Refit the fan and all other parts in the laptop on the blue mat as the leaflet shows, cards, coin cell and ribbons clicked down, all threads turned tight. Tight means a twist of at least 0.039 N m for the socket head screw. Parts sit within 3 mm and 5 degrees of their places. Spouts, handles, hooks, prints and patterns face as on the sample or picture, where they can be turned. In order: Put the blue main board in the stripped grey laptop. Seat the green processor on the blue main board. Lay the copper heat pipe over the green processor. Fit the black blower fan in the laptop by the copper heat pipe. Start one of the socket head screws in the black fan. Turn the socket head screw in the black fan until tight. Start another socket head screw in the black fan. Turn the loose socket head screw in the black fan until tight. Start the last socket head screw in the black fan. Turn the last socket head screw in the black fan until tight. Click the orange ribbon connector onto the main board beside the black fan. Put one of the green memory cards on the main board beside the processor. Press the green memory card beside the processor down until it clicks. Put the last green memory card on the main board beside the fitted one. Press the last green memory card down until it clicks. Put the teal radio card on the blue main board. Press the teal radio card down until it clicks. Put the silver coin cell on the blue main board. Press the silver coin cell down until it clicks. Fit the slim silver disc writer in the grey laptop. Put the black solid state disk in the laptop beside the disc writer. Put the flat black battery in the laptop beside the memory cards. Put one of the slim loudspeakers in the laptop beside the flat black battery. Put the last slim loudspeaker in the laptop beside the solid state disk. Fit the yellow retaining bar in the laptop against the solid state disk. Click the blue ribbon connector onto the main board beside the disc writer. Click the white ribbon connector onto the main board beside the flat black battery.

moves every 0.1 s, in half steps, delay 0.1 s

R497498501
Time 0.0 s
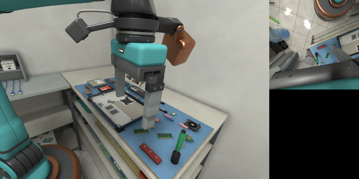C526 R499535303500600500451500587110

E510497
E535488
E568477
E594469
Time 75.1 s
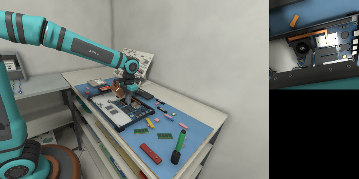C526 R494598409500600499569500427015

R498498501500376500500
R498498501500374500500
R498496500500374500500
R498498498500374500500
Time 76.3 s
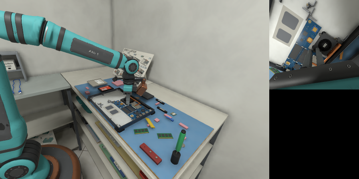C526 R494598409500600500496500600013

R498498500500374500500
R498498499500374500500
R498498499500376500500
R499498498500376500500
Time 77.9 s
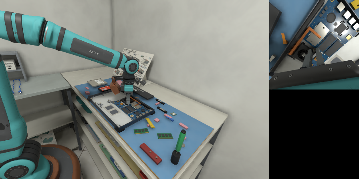C526 R494598409500600500513500401013

R498498500500562500500
R498498500500602500500
R498498500500620500500
R498498500500624500500
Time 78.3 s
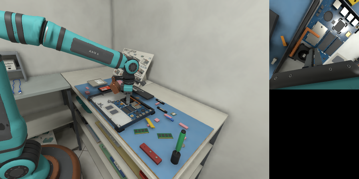C526 R494598409500600500488500401005

R497498499500626500500
R499498498500626500500
R499498499501624499500
R498498499501624498500
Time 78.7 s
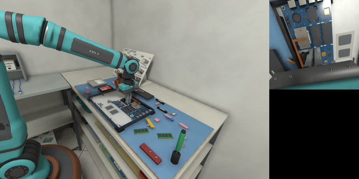C526 R494598409500600500419499441005

R498498499501624498500
R498498500500626500500
R498498500500626500500
R498498500500624500500
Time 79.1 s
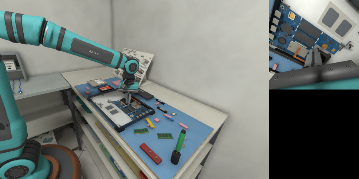C526 R494598409500600500404500528005

R497498499500624500500
R499498498500624500500
R499498499500624500500
R498498499498624499500
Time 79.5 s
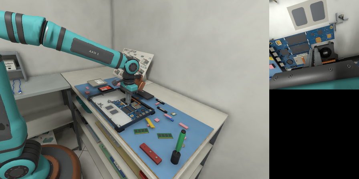C526 R494598409500600500445499584005

R498498499498626499500
R498498500498626500500
R498498500500624500500
R498498500500624500500
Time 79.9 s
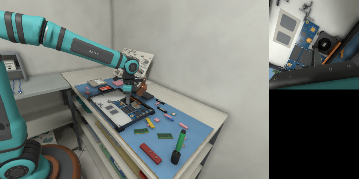C526 R494598409500600500533500594005

R499498498500624500500
R499498498500624500500
R499498499500624500500
R498498499500626500500
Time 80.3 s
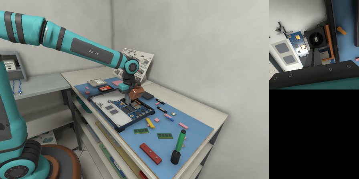C526 R494598409500600500591500541005

R498498499500626500500
R498498500500624502500
R498498500500624502500
R498498501500622500500
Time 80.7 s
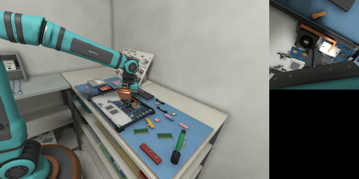C526 R494598409500600500596500472005

R499498498500588500500
R499498498500544500500
hold
hold
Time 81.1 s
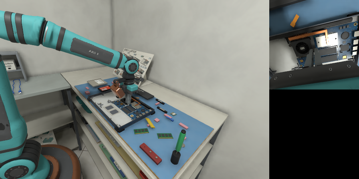C526 R494598409500600500564500423005

hold
R498498499500454500510
R498498499500410500508
R499500499500380500500
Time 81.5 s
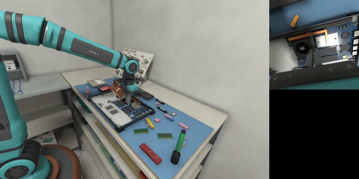C526 R494598409500600500569500428011

R498498501500374500500
R498498501500374500500
R498498500500374498500
R498498498500374498500
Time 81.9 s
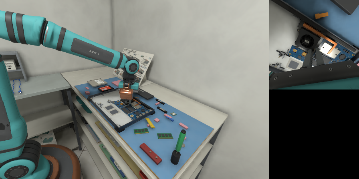C526 R494598409500600500600500499013

R498498500500374500500
R498498499500374500500
R500498500500374500500
R499496499501374499500
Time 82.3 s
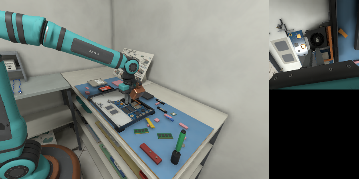C526 R494598409500600500569500572013

R499496498502374499500
R497498499500374500500
R498498500500374500500
R498498500500374500500
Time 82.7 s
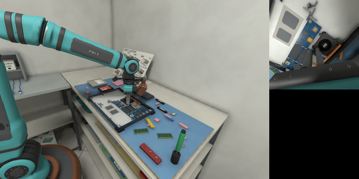C526 R494598409500600500494500600013

R498498499500374500500
R498498499500374500500
R498498499500374500500
R499498498501376502500
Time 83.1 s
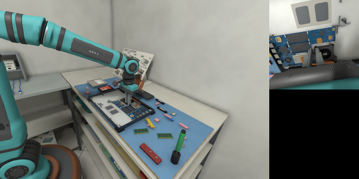C526 R494598409500600500417500555013

R499498498501376502500
R500498500500382500500
R498498500500420500500
R498498500500472500487
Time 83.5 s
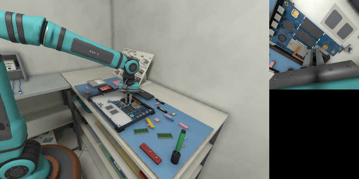C526 R494598409500600500401500489013

R498498500500538500500
R498498499500586500500
R498498500500614500500
R498498498500620500500
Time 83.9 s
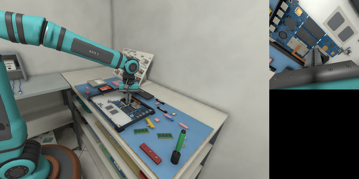C526 R494598409500600500400500498005

R498498498500620500500
R499498498500620500500
R499498498499620498500
R499498499499620499500
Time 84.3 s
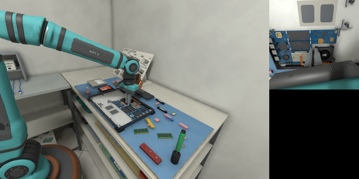C526 R494598409499600500428499569005

R498498499498620499500
R498498499500620500500
R498498500500620500500
R498498500500620500500
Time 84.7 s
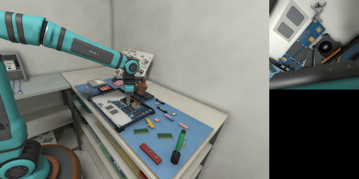C526 R494598409500600500498500600005

R498498500500620500500
R497498499500612500500
R497498499500576500500
R497498500500536500500
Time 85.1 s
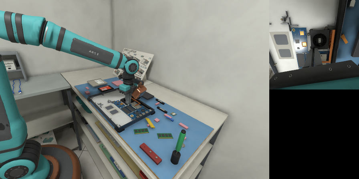C526 R494598409500600500573500568005

hold
hold
hold
R497498500500526500500
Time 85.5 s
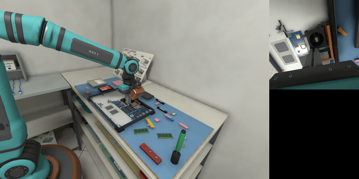C526 R494598409500600500579500562005

R497498500500554500500
R497498500500572500500
R497498501500574500500
R498498499499574502500
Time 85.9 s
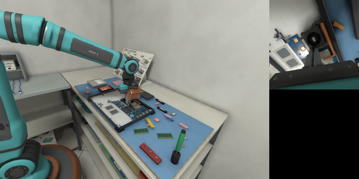C526 R494598409501600500592499538005

R498498499499570502500
R498498500500548500500
R498498500500524500500
hold
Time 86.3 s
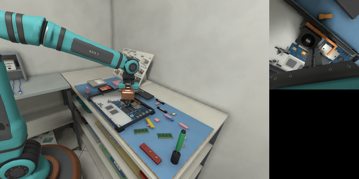C526 R494598409500600500600500495005

hold
hold
R498498500502500500510
R498498500502500500508
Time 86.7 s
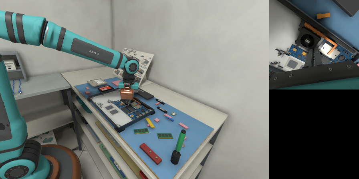C526 R494598409500600499600500493005

hold
hold
R498494498
R498486498
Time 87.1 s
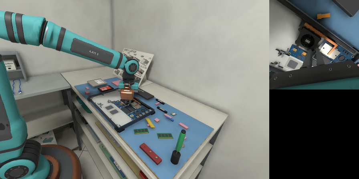C526 R494598409500600500600500493013

R501478490500494500500
R506472474500484500500
R517474443500462500503
R528482409500436498500
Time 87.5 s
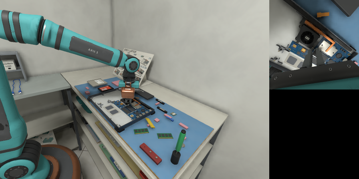C526 R496594404500600500600500504016

R532490389500414498500
R532496386498404500500
R532496393498398499500
R531498397498398499500
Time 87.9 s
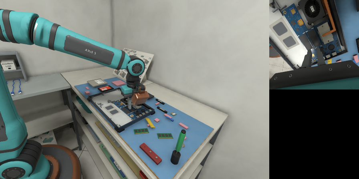C526 R502593384500600500581500559016

R529498400498398499500
R527498401499396499500
R528498400499394498500
R529498398500394500500
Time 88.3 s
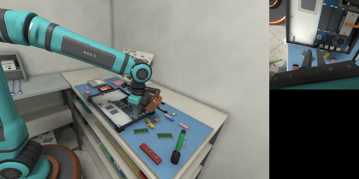C526 R507593368500600500534500594016

R530498397500396500500
R532498391500398500500
R533498382498398498500
R532500386499414498500
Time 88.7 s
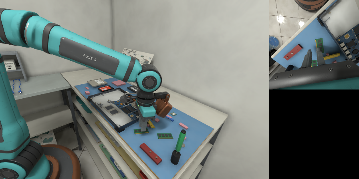C526 R514593345500600501460499592016

R528502399498434499500
R523504425498462499500
R514506451
R505504475498496499500
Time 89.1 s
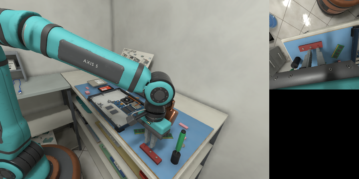C526 R519594330500600501435500576016

R501504490
hold
R497500500500500500500
hold
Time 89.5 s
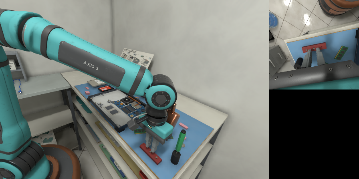C526 R519595328500600500434500575016

hold
hold
hold
R499496502
R497496503
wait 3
R497510500
R497522500
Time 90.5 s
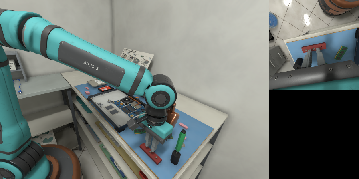C526 R519595328500600500434500575016

R497526500
R497520500
R497510500
R499504502
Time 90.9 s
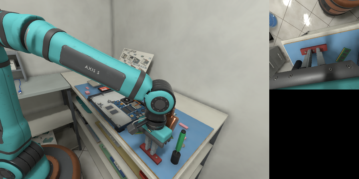C526 R519599328500600500434500575016

R499500502
hold
R497498500500500500484
hold
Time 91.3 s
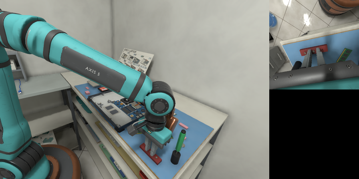C526 R519600328500600500434500575016

hold
hold
hold
hold
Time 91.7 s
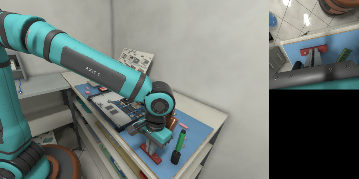C526 R519600328500600500434500575005

R499490502
R497480503500498500500
R495466509500490500500
R489458522500478500500
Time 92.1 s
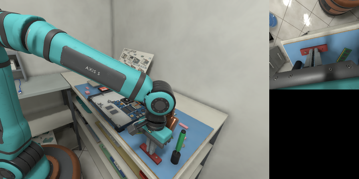C526 R519599328500600500434500575005

R477460552500458500500
R463468582500436500500
R453480604500416500500
R450490611500404500500
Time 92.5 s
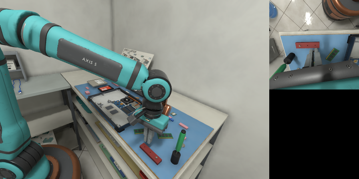C526 R516593336500600500417500556005

R453496610500398500500
R456498603501396502500
R458498600502396502500
R458498596502396502500
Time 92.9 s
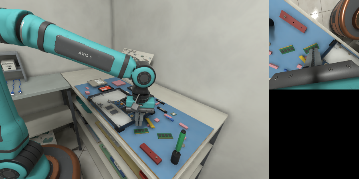C526 R507591357500600499400500495005

R459498595502396500500
R459498596502396501500
R459498597502396501500
R458498599500396500500
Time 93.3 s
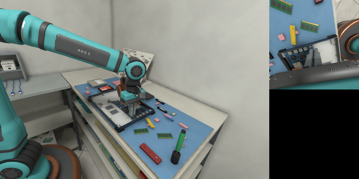C526 R499591377500600500431500428005

R456498605500396500500
R454498610501398502500
R452500616503402501500
R451500616502412502500
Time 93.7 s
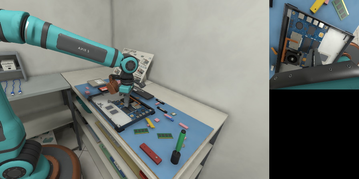C526 R492591394500600499483499401005

R457502600502436500500
R465504580502462500500
R477508552502482500500
R487508532
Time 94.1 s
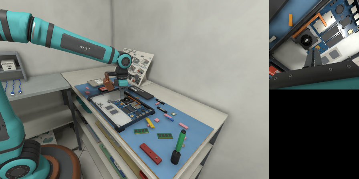C526 R484592413500600500528500404005

R493506515
R496504505
hold
hold
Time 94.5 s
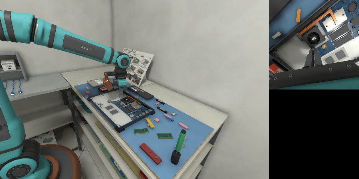C526 R482594418500600500531500405005

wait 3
R499498497
R499498496
hold
hold
